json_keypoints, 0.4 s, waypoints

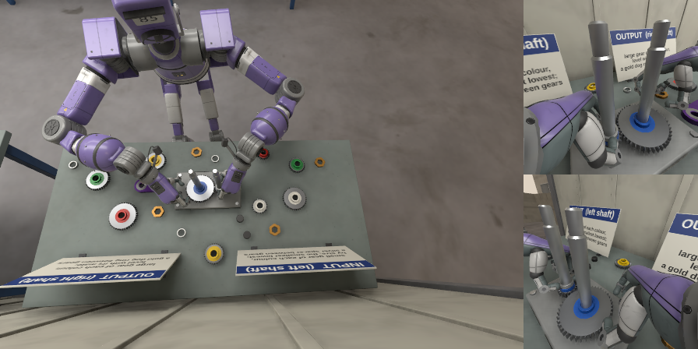R 577 -17 58, -12 47 -87, 97 24 0, 29, tips 16 17 107, 16 77 108, 6 43 74, -10 40 66. L 576 101 47, -13 -47 -87, -96 28 0, 16, tips 18 -25 107, 17 -67 108, 6 -45 63, -10 -43 55. Base. Camera 874 152 944, -33 12 -93, 19 98 6
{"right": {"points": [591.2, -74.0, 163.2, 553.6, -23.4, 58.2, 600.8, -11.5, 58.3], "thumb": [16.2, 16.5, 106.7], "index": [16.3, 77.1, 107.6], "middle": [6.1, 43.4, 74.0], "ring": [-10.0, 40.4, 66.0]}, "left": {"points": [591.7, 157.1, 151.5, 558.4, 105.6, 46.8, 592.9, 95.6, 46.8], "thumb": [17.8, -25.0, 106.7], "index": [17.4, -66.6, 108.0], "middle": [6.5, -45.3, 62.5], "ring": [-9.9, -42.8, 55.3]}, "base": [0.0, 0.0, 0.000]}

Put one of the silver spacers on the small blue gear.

{"right": {"points": [591.0, -73.9, 163.5, 553.6, -23.2, 58.5, 600.3, -11.4, 58.7], "thumb": [16.6, 16.2, 106.7], "index": [16.9, 77.0, 107.6], "middle": [6.1, 43.7, 73.5], "ring": [-10.0, 40.4, 66.1]}, "left": {"points": [591.6, 156.4, 151.1, 559.9, 104.6, 46.3, 591.1, 95.6, 46.4], "thumb": [17.3, -26.5, 106.1], "index": [17.4, -63.7, 107.5], "middle": [6.5, -44.6, 62.6], "ring": [-9.9, -42.8, 55.2]}, "base": [-0.1, 0.2, 0.000]}
